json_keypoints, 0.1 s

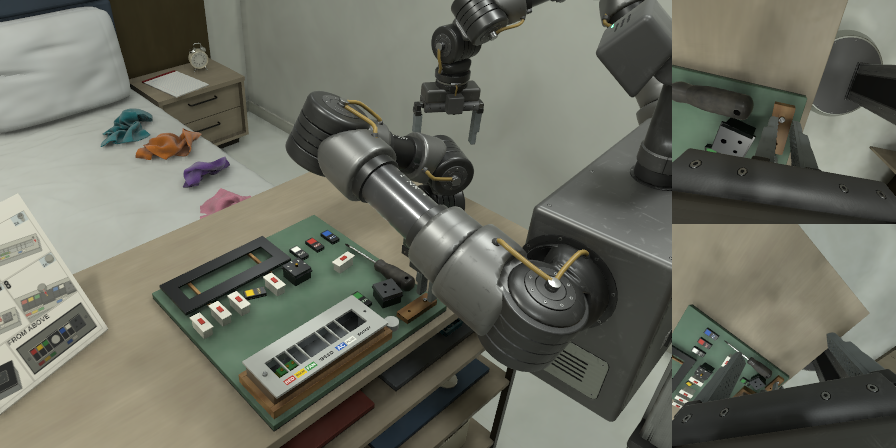R 510 -190 251, 0 0 -100, -62 -78 0, 110. L 362 32 56, 0 0 -100, -100 7 0, 17. Base. Camera -124 779 848, 57 -58 -59, -71 -70 0
{"right": {"points": [510.1, -190.2, 371.2, 550.5, -138.8, 251.4, 469.7, -240.6, 250.9]}, "left": {"points": [361.9, 31.7, 175.6, 343.7, 33.6, 55.6, 380.8, 30.8, 55.7]}, "base": [0.0, 0.0, 0.000]}

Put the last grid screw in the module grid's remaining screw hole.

{"right": {"points": [510.5, -189.9, 371.0, 550.9, -138.5, 251.2, 470.1, -240.3, 250.9]}, "left": {"points": [364.2, 31.9, 162.5, 346.0, 33.6, 42.4, 383.2, 30.8, 42.5]}, "base": [-0.1, 0.0, 0.000]}
